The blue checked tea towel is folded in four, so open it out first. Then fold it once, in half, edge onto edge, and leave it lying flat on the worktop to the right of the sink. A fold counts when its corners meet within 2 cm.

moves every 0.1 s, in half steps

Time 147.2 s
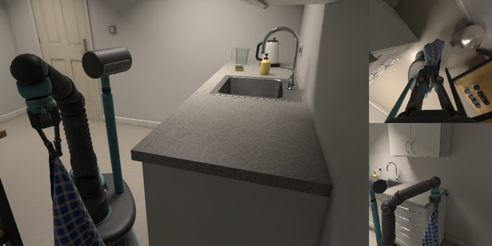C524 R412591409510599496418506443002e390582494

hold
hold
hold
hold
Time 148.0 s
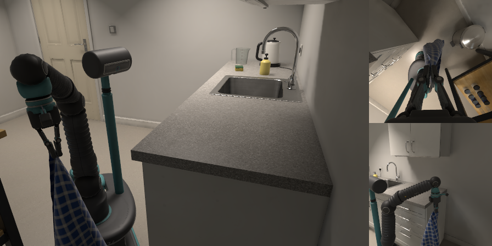C524 R412591409510599496418506443002e390582494

hold
hold
hold
hold
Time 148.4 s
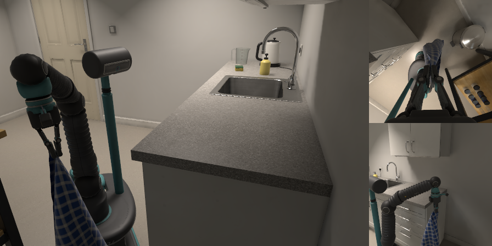C524 R412591409510599496418506443002e390582494

hold
hold
hold
hold
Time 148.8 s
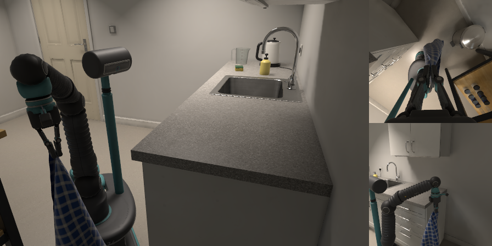C524 R412591409510599496418506443002e390582494

hold
hold
hold
hold
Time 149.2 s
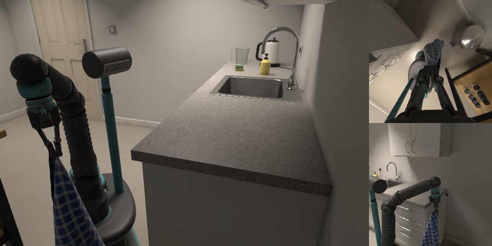C524 R412591409510599496418506443002e390582494

hold
hold
hold
hold
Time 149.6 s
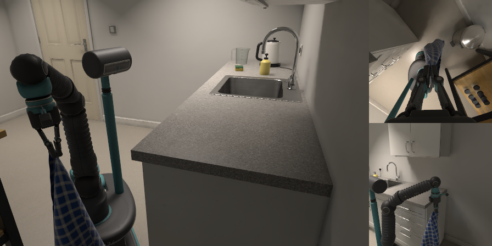C524 R412591409510599496418506443002e390582494

hold
hold
hold
hold
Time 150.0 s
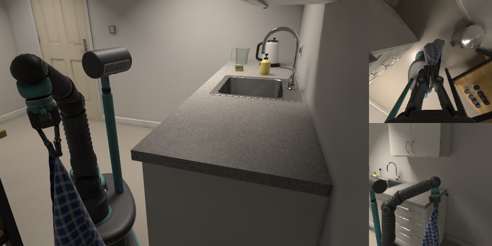C524 R412591409510599496418506443002e390582494

hold
hold
hold
hold
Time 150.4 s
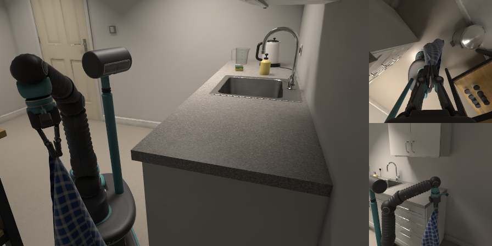C524 R412591409510599496418506443002e390582494

hold
hold
hold
hold
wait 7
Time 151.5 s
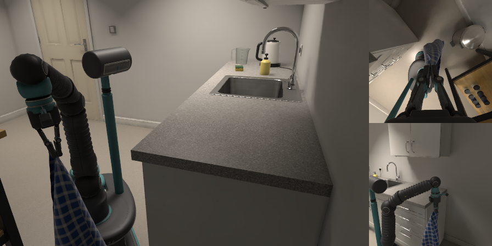C524 R412591409510599496418506443002e390582494

R516500512500490502500
R535502527500482502500
R551502539501476504500
R562504547501474504500
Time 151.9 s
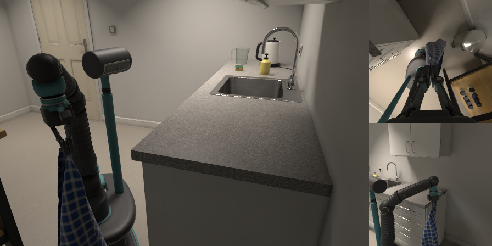C524 R420592415508600497427504432002e390582496

R573506557502478502500
R580504564502482500500
R584506564504486499500
R586504564506486497500
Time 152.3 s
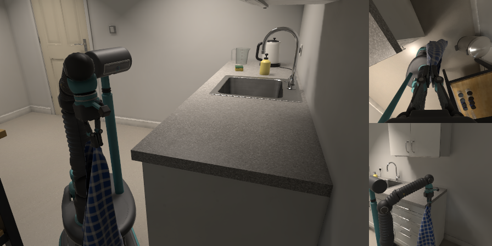C524 R437593428507600499436504423002e389581500

R586504564506484497500
R588502565506482497500
R588500565505476497500
R588500565505470495500
